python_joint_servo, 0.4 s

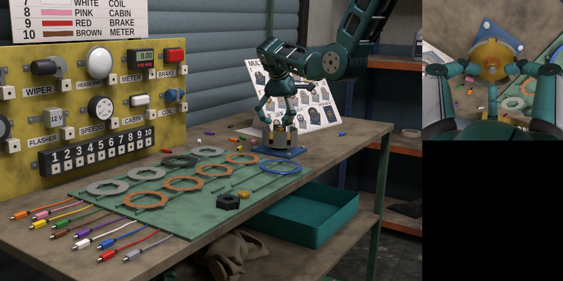R joints 19 18 81 -38 -86 -111, 461 -202 87, -1 -1 -100, 0 100 -1, 46, tips 0 -31 136, 27 15 136, -27 16 136. Torso joints 837. Base. Camera -205 1055 414, 57 -78 -26, -80 -60 1
arm.servo_j([0.327, 0.320, 1.418, -0.667, -1.498, -1.932])
arm.gripper.move(0.046)
arm.move_thumb(0.000, -0.031, 0.136)
arm.move_index(0.027, 0.015, 0.136)
arm.move_middle(-0.027, 0.016, 0.136)
torso.move(0.837)
base.move(0.000, 0.000, 0.000)

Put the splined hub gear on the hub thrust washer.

arm.servo_j([0.293, 0.289, 1.528, -0.667, -1.565, -1.975])
arm.gripper.move(0.064)
arm.move_thumb(0.000, -0.041, 0.149)
arm.move_index(0.038, 0.021, 0.151)
arm.move_middle(-0.037, 0.022, 0.151)
